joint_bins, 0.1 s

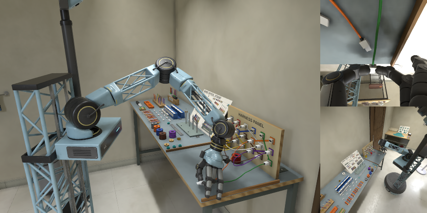R joints -44 70 -60 103 47 64 31, 617 -27 43, -36 -22 -91, 40 -91 6, 11, tips 0 -20 157, 30 106 170, 0 14 160, -30 106 171. Torso joints 566. Base. Camera 555 -996 719, -12 95 -29, 99 11 -4

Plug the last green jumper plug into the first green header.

128 128 128 128 128 128 128 0 128 127 129 128 126 129 128 130 130 128 126 129 128 128 128 128
